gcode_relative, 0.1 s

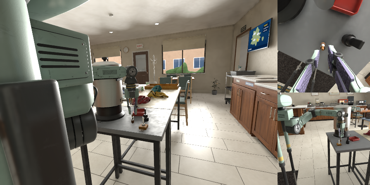R 727 101 84, 3 1 -100, 56 -83 0, 22. Base. Camera 57 -265 338, 89 42 -18, 42 -91 -5

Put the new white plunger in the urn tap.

G91 G1 X-3.9 Y-8.3 Z9.4 A2.5 B-3.5 C-4.8 S24.7
